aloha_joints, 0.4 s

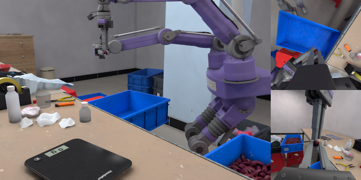R joints -9 76 92 87 101 80, 600 161 205, -35 94 0, 94 35 1, 19. L joints -1 36 82 0 81 168, 597 166 235, 0 0 -100, 22 97 0, 11. Torso joints 266. Camera 355 1376 333, 7 -96 -25, -100 -7 0
[-0.018, 0.630, 1.425, -0.004, 1.422, 2.933, 0.14, -0.153, 1.321, 1.611, 1.516, 1.771, 1.404, 0.23, 0.266]

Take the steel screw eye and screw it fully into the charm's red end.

[-0.016, 0.630, 1.425, -0.001, 1.421, 2.945, 0.01, -0.153, 1.321, 1.611, 1.516, 1.771, 1.404, 0.11, 0.266]
